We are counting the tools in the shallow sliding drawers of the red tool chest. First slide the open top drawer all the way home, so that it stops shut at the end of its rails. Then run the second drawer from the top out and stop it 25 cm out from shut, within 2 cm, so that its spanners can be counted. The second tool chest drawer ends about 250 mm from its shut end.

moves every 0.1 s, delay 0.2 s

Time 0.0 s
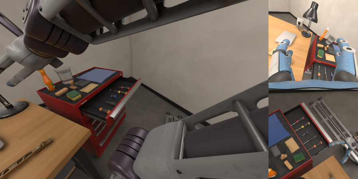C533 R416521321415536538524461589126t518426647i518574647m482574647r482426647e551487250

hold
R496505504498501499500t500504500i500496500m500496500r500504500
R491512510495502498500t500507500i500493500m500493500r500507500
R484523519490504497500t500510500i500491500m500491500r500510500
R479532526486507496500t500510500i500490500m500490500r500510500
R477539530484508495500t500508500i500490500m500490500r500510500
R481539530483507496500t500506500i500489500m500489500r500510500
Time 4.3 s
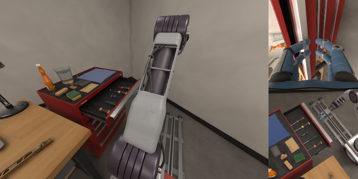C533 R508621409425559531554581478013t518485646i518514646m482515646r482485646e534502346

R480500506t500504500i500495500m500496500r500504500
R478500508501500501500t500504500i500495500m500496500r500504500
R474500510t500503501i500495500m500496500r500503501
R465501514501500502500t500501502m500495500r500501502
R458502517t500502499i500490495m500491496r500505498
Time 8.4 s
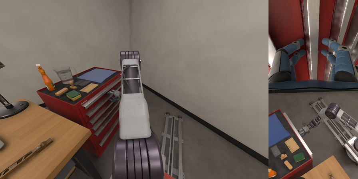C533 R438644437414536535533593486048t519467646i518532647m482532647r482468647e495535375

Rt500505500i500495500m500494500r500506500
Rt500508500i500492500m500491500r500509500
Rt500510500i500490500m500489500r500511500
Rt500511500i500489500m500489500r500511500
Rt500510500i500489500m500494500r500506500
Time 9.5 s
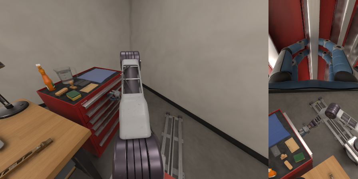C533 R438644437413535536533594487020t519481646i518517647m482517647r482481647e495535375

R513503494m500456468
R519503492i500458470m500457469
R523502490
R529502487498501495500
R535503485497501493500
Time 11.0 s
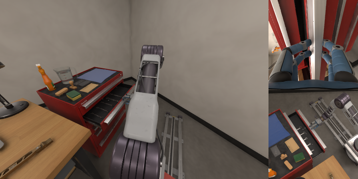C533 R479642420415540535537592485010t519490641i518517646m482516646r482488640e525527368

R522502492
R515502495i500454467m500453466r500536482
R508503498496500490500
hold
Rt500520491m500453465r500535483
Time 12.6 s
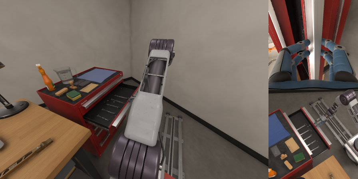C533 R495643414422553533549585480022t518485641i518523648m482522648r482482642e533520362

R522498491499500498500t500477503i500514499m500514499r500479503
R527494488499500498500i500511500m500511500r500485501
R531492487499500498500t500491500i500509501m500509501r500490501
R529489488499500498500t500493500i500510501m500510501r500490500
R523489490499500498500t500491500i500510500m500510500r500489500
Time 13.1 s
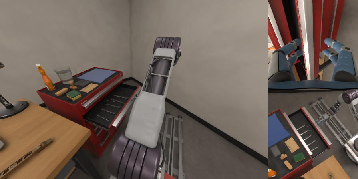C533 R505642409424557532552582479069t518455647i518541646m482541646r482457646e538518359

R516491493t500490500i500511500m500511500r500489500
R511493496t500489500i500511500m500511500r500489500
R505496498t500489500i500512500m500512500r500489500
Rt500489500i500511500m500511500r500489500
Rt500491500i500511500m500511500r500488500
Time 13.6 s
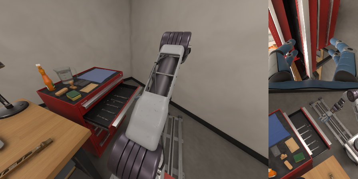C533 R515637405425558532554581478100t518440647i518557647m482557647r482441647e543514352

Rt500492500i500511500m500511500r500490500
Rt500494500i500508500m500508500
hold
Rm500501500
hold
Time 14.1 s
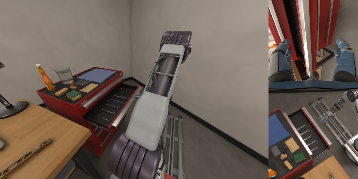C533 R515637405425558531554581478126t518426647i518574647m482574647r482425647e543513352

hold
hold
hold
hold
hold
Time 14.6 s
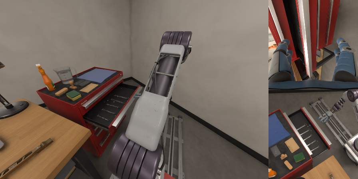C533 R515637405425558531554581478126t518426647i518574647m482574647r482425647e543513352

hold
hold
hold
hold
hold
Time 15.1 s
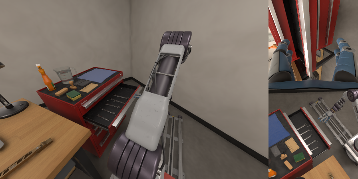C533 R515637405425558531554581478126t518426647i518574647m482574647r482425647e543513352

done
